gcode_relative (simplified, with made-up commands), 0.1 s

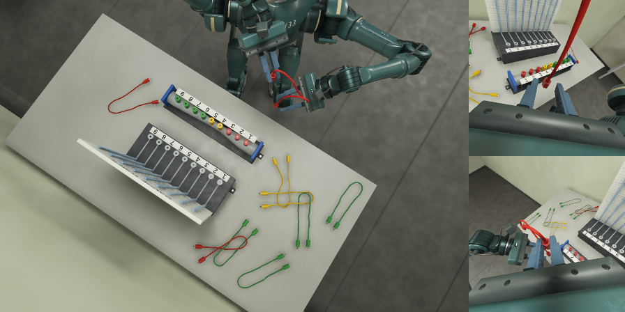R 418 2 464, 67 40 -62, 51 -86 -1, 13. L 426 59 286, 25 -80 -55, -91 -39 16, 34. Base. Camera 737 -56 1187, -13 -2 -99, -13 99 0

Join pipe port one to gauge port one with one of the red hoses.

T1 G91 G1 X0.0 Y0.0 Z0.0 A0.0 B0.0 C0.0 S0.3
T2 G91 G1 X1.1 Y-5.2 Z-4.3 A0.3 B0.0 C-0.5 S34.1
